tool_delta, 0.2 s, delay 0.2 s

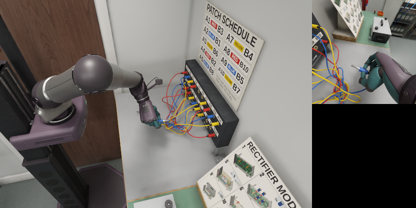R 9 694 602, 45 88 15, 5 15 -99, 2, tips 18 34 106, 19 57 108, 6 45 63, -10 43 56, -22 42 51. Base. Camera 836, -1 69 73, 100 1 0

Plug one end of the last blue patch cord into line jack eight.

R543498528510497483499t501509495i502491494m500500500r500499500l500500500
